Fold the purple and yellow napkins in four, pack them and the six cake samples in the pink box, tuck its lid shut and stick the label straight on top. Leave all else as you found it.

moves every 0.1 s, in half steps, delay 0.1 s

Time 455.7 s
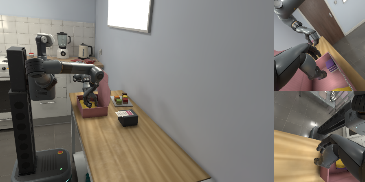C519 R439636551536593507407535508027t517525623i525568624m506568624r485569621e375567501 L420642598513595471460531586056t517489624i527417625m506417625r487460567e373608715

L494466552507500503500
L496480529
L498494508
hold
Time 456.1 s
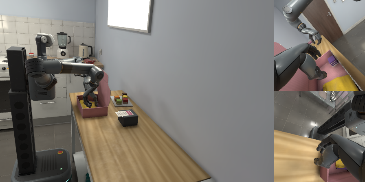C519 R439636551536593507407535508027t517525623i525568624m506568624r485569621e375567501 L419636607512596474460528587058t517490624i527416625m506416625r487460567e366598721

hold
L496492522
L491482544
L487476559
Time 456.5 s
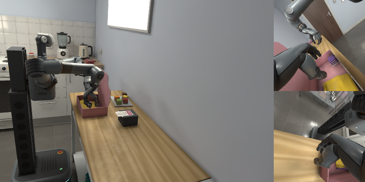C519 R439636551536593507407535508027t517525623i525568624m506568624r485569621e375567501 L419635610511596474460528587058t517490624i527416625m506416625r487460567e364597722

L484474566
L483470576
L480470585
L478472589e410480527
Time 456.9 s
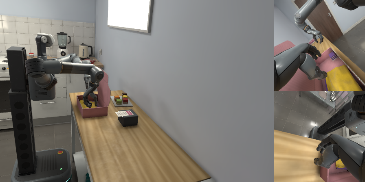C519 R439636551536593507407535508027t517525623i525568624m506568624r485569621e375567501 L415629626512596474460529587058t517490624i527416625m506416625r487460567e350593730

L477476592
L476480593
L474488594
L471492594
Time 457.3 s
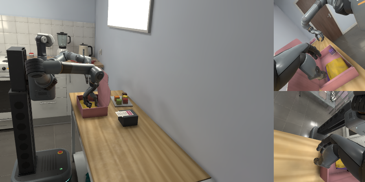C519 R439636551536593507407535508027t517525623i525568624m506568624r485569621e375567501 L409623645512596473460529587058t517490624i527416625m506416625r487460567e330590735

L471496594e415472492
L472502595
L477506595
L491510595
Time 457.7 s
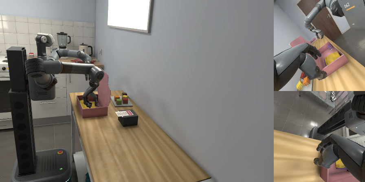C519 R439636551536593507407535508027t517525623i525568624m506568624r485569621e375567501 L403623666512596473460530587058t517490624i527416625m506416625r487460567e311585733

L510514594
L533522589
L552526578
L570526562
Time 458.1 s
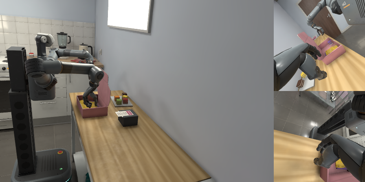C519 R439636551536593507407535508027t517525623i525568624m506568624r485569621e375567501 L407626685511595473461530587058t517490624i527416625m506416625r487460567e307585733

L580526548500502500500e578546516
R500500500 L589526529502506499500e592544508
L593526513502506499500
L593526496502506499500
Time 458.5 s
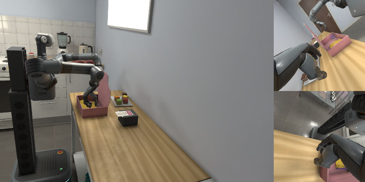C519 R439636551536593507407535508027t517525623i525568624m506568624r485569621e375567501 L424632694510596472463530588058t517490624i527416625m506416625r487460567e324595736

L593526484502506499500
L591526471
L587526461
L582526453502500499500e582512465
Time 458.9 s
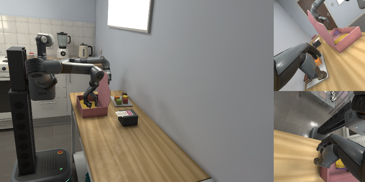C519 R439636551536593507407535508027t517525623i525568624m506568624r485569621e375567501 L444638690509596472467529590058t517490624i527416625m506416625r487460567e346604732

L577528446
L569528442
L560526438
L551524442
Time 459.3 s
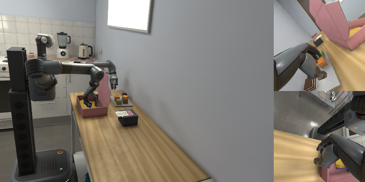C519 R439636551536593507407535508027t517525623i525568624m506568624r485569621e375568501 L460645679508596473467529590058t517490624i527416625m506416625r487460567e363607723

L541522449
L532520455e529506471
L527516461e524502475
L520512472e520502479
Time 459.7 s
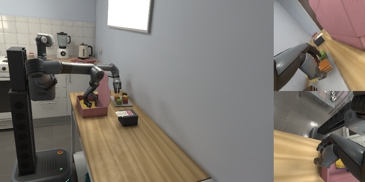C519 R439636551536593507407535508027t517525623i525568624m506568624r485569621e375567501 L469649668509596473467528590058t517490624i527416625m506416625r487460567e372610715

L514510478e516502484
L508504487
L502502496
hold
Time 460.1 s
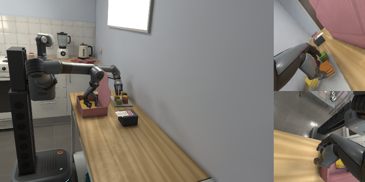C519 R439636551536593507407535508027t517525623i525568624m506568624r485569621e375567501 L471651664509596473467528590058t517490624i527416625m506416625r487460567e375610712

hold
L500510500
L503522498
L502532496498502501500
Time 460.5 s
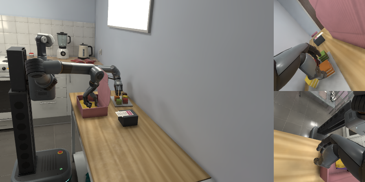C519 R439636551536593507407535508027t517525623i525568624m506568624r485569621e375567501 L471653664509596473467529590058t517490624i527416625m506416625r487460567e375611712

L502536496
L502532499
L502526499
L499518498
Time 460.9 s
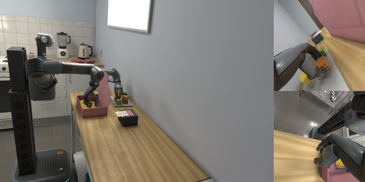C519 R439636551536593507407535508027t517525623i525568624m506568624r485569621e375567501 L472660664509596472468529590058t517490624i527416625m506416625r487460567e376614710

L500512500
hold
hold
L500504500t500497500i500503500m500503500
Lt500495500i500505500m500505500
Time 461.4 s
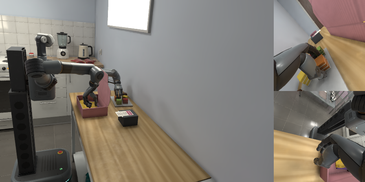C519 R439636551536593507407535508027t517525623i525568624m506568624r485569621e375567501 L472662664509596472468529590057t517490624i527416625m506416625r487460567e377616709

Lm500505500
Lt500495500i500505500m500505500
Lt500496500i500505500m500505500
Lt500496500i500505500m500505500
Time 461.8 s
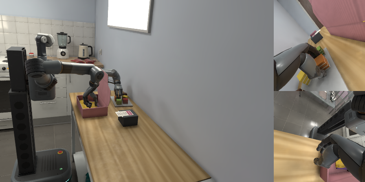C519 R439636551536593507407535508027t517525623i525568624m506568624r485569621e375567501 L472662664509596473468529590047t517486624i526422625m506422625r487460567e377616709

Lt500496500i500505500m500505500
Lt500499500i500501500m500501500
Lt500496500i500501500r500500498
Lr500500497
Lt500495499i500502499m500502499
Lm500503499r500500497
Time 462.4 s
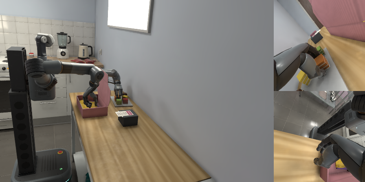C519 R439636551536593507407535508027t517525623i525568624m506568624r485569621e375567501 L472662664509596473468529590043t517484624i526425625m506424625r487460565e377616709

Li500503499
Lt501496500i500503500r500499498
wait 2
L498492501
L498484501
L497472502
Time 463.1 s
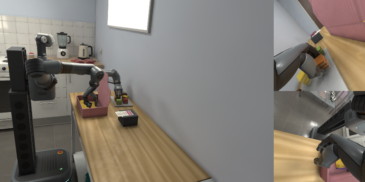C519 R439636551536593507407535508027t517525623i525568624m506568624r485569621e375567501 L472662664509596472468529590041t517483624i526426624m506426624r487459562e376616709

L495462503
L491454508e493474514
L484450516
L472452533
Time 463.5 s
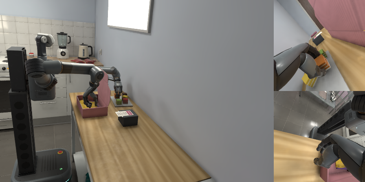C519 R439636551536593507407535508027t517525623i525568624m506568624r485569621e375567501 L471654665509596472468529590040t517483624i526426624m506426624r487459562e375612711

L460458548t500496499m500502500r500500499
L450466562
L443472569e442484546
L436474569e435480546
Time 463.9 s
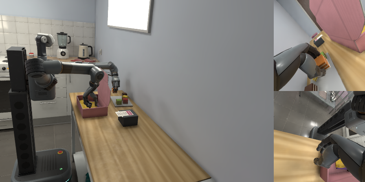C519 R439636551536593507407535508027t517525623i525568624m506568624r485569621e375567501 L463645674509596472467529590039t517482623i526426624m506427624r487459561e367609720

L430474564
L424474555
L420470549
L415472538500498500500
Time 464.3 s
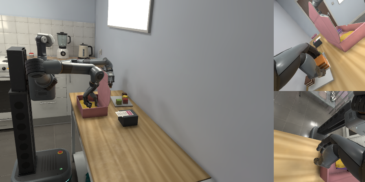C519 R439636551536593507407535508027t517525623i525568624m506568624r485569621e375567501 L447639688509596472467529590039t517482623i526426624m506427624r487459561e351605730

L410472527500496500500e407468526
L405472513501494502500e401458518
L405474501501492502500e397452508
L407476483498494501500
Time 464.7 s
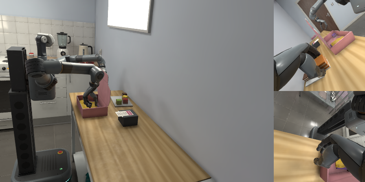C519 R439636551536593507407535508027t517525623i525568624m506568624r485569621e375567501 L428633694510596473465529589039t517482623i526426624m506427624r487459561e331598736

L413474467498494501500
L422474451
L432474434
L452478421
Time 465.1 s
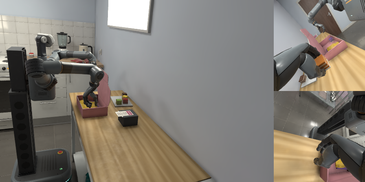C519 R439636551536593507407535508027t517525623i525568624m506568624r485569621e375567501 L409627688512596474460529587039t517482623i526426624m506427624r487459561e310587734

L473482412
L496484407
L513490405
L525496404e569524517
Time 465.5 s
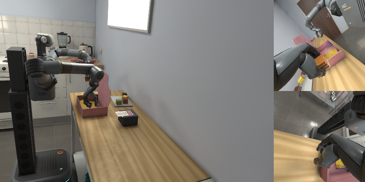C519 R439636551536593507407535508027t517525623i525568624m506568624r485569621e375567501 L402623669511596474460528587039t517482623i526426624m506427624r487459561e308584733

L531500405t499497500i500502500e581524513
L529504406e587524507
L526510406e588518499
L526516406
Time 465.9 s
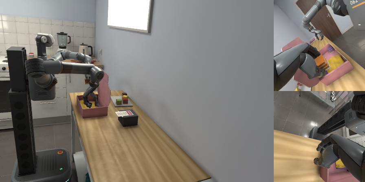C519 R439636551536593507407535508027t517525623i525568624m506568624r485569621e375567501 L408623648510596474460528587039t516482623i526427624m506427624r487459561e325590735

L529518406
L530522408
L533524408
L535530412
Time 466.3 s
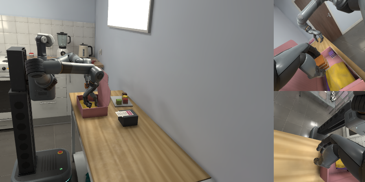C519 R439636551536593507407535508027t517525623i525568624m506568624r485569621e375567501 L414628628510596474460528587039t516482623i526427625m506427624r487459561e346593731

L538534417
L540540423
L540546430e571528448
L536552442t501496500i500502500m500503500e557532455
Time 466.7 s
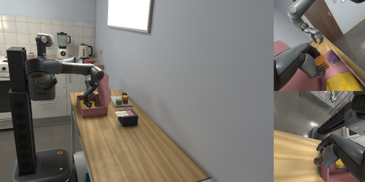C519 R439636551536593507407535508027t517525623i525568624m506568624r485569621e375567501 L422635609511596474460528587039t516482623i526427625m506427624r487459561e365597721

Re501498502 L529552454e542536462
L524548465
L523542473
L517534479
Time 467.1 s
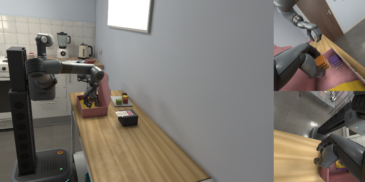C519 R439636551536593507407535508027t517525623i525568624m506568624r485569621e375567501 L428646598511596475460528587039t516482624i526427625m506428625r487459561e375604712

L513526484
L506514491
L503504498
hold
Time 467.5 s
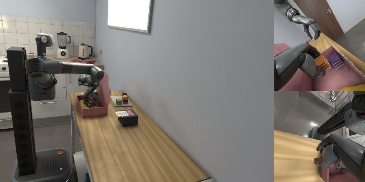C519 R439636551536593507407535508027t517525623i525568624m506568624r485569621e375566501 L431651595511596475460528587038t516482624i526427625m506428625r487459561e378608708

hold
L501510497
L502522496
L504530495
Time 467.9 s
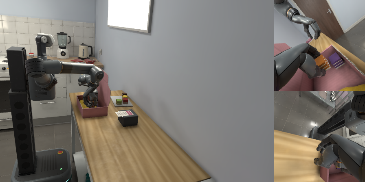C519 R439636551536593507407535508027t517525623i525568624m506568624r485569621e375566501 L432652595512596475460528587038t516482624i526427625m506428625r487459561e378609708

L506534494
L504534495
L501530497
L499524498
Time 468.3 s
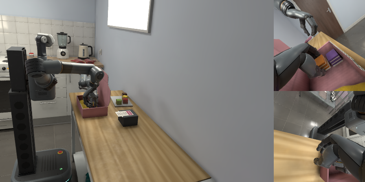C519 R439636551536593507407535508027t517525623i525568624m506568624r485569621e375566501 L432660593512596475460528587038t516482624i526427625m506428625r487459561e379614706

L499520498
L500514500
L502510499
hold
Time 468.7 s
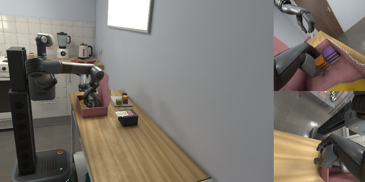C519 R439636551536593507407535508027t517525623i525568624m506568624r485569621e375566501 L432664593512596475460528587038t516482624i526427625m506428625r487459561e379617706

hold
hold
L499500503t500498500i500501500m500501500
L498500504t500501500i500501500m500501500
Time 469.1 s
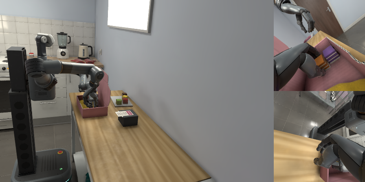C519 R439636551536593507407535508027t517525623i525568624m506568624r485569621e375566501 L433665593512596475460528587038t516482624i526427625m506428625r487459561e379617706

L498500504i500499500m500499500
Lt500502500i500498500m500498500
Lt500502500i500497500m500497500
Lt500503500i500497500m500497500
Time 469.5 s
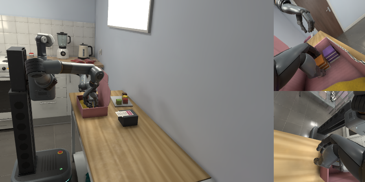C519 R439636551536593507407535508027t517525623i525568624m506568624r485569621e375566501 L432665594512596475460528587042t516484624i526426625m506426625r487459561e378617706

Lt500506500i501494500m500493500r500501502
Lt500503500r500501504
Lr500501505
Lm500499499
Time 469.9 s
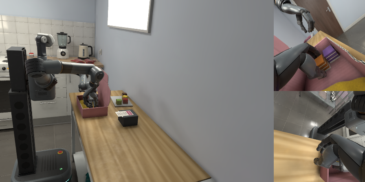C519 R439636551536593507407535508027t517525623i525568624m506568624r485569621e375566501 L432665594512596475460528587052t516488624i527420625m506419625r487460564e378617706

L500498500497500499500
L500496500493500497500r500500501
L499494503487500494500
L498494504480500492500
